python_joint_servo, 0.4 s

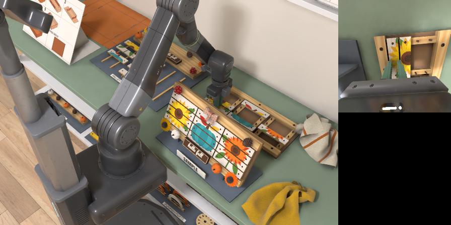R joints -11 52 92 0 37 93, 545 27 40, 0 0 -100, 99 14 0, 14. Torso joints 494. Base. Camera -300 -776 1229, 40 55 -73, 79 -61 -2
arm.servo_j([-0.190, 0.899, 1.601, -0.005, 0.641, 1.622])
arm.gripper.move(0.014)
torso.move(0.494)
base.move(0.000, 0.000, 0.000)

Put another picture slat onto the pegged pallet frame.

arm.servo_j([-0.210, 0.832, 1.612, -0.006, 0.700, 1.643])
arm.gripper.move(0.040)
